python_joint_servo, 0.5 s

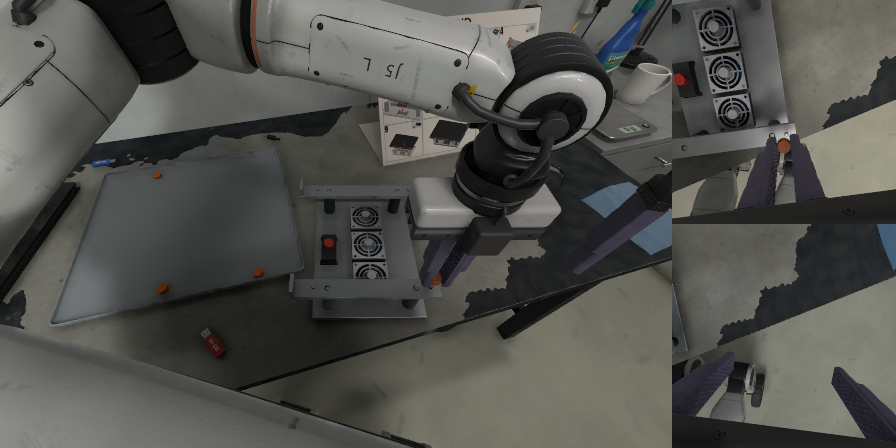R joints -26 132 28 116 -57 71 -140, 392 -295 168, 0 0 -100, 0 -100 0, 128. L joints 105 1 -97 95 -76 82 -74, 361 -70 113, 0 0 -100, 25 -97 0, 17. Torso joints 205. Base. Head 15 52. Camera 143 19 468, 60 16 -78, 25 -97 0
right.servo_j([-0.457, 2.304, 0.490, 2.016, -1.002, 1.238, -2.448])
right.gripper.move(0.128)
left.servo_j([1.829, 0.022, -1.694, 1.654, -1.320, 1.437, -1.285])
left.gripper.move(0.017)
torso.move(0.205)
base.move(0.000, 0.000, 0.000)
head.move(0.253, 0.901)

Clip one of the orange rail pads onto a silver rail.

right.servo_j([-0.458, 2.303, 0.490, 2.015, -1.002, 1.238, -2.449])
left.servo_j([1.811, 0.019, -1.710, 1.651, -1.339, 1.420, -1.284])
left.gripper.move(0.000)
head.move(0.252, 0.900)
